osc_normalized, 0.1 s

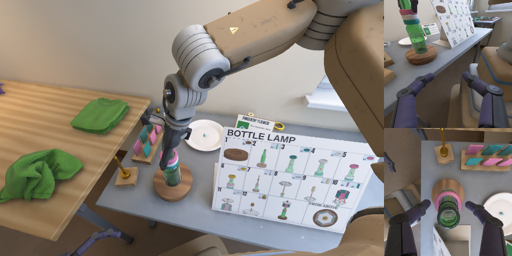R 384 -51 194, 13 22 -97, 85 -53 -1, 70, tips 0 -44 146, 0 43 146. L 220 137 77, 16 -93 -34, -99 -17 0, 55, tips 0 36 146, 0 -36 147. Base. Head -20 45. Camera 106 -26 578, 66 -24 -71, -34 -94 0

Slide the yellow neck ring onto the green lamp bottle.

[-0.014, -0.019, 0.073, 0.000, 0.000, 0.000, -0.11, 0.000, 0.000, 0.000, 0.000, 0.000, 0.000, 0.000, 0.000, 0.000, 0.000, 0.000, 0.000, 0.12, 0.000, 0.000, 0.000, 0.000, 0.000, 0.000, 0.000, 0.000, 0.000, 0.000, 0.000]
